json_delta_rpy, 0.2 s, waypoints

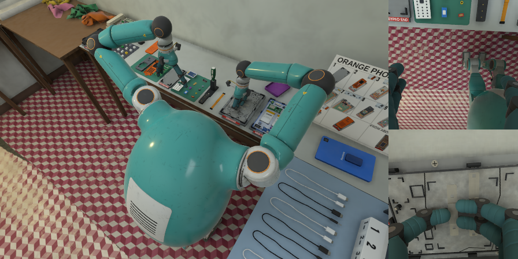R 457 21 4, 1 0 -100, 100 0 1, 6, tips 0 -12 131, 12 11 132, -12 11 131. L 277 279 200, 0 0 -100, 0 -100 0, 126, tips 0 75 145, 12 -74 147, -12 -74 147. Base. Camera -213 -258 827, 42 38 -82, 59 -80 -6

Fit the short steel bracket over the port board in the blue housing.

{"right": {"position": {"x": 0.0, "y": 0.0, "z": -0.3}, "grip": 0.00, "thumb": {"thumb_x": 0.0, "thumb_y": 3.4, "thumb_z": -3.6}, "index": {"index_x": 0.0, "index_y": -2.5, "index_z": -2.6}, "middle": {"middle_x": 0.0, "middle_y": -2.5, "middle_z": -2.6}}, "left": {"position": {"x": 0.1, "y": 0.0, "z": -0.1}}, "base": {"forward": -0.2, "left": 0.1, "turn_left": 0.0}}
